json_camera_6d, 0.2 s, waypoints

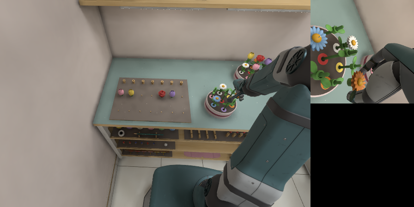R 439 -46 796, 41 51 75, -2 -82 57, 25, tips 15 19 125, 15 74 126, 7 44 71. Camera 790, 0 -57 -82
{"arm": {"position": [0.439, -0.046, 0.796], "rotation": [-0.912, 0.247, 0.327, -0.019, -0.822, 0.569], "gripper": 0.025, "thumb": [0.015, 0.019, 0.125], "index": [0.015, 0.074, 0.126], "middle": [0.007, 0.044, 0.071]}}

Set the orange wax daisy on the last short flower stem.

{"arm": {"position": [0.439, -0.039, 0.805], "rotation": [-0.912, 0.247, 0.328, -0.018, -0.821, 0.570], "gripper": 0.010, "thumb": [0.015, 0.022, 0.124], "index": [0.015, 0.071, 0.125], "middle": [0.007, 0.044, 0.072]}}
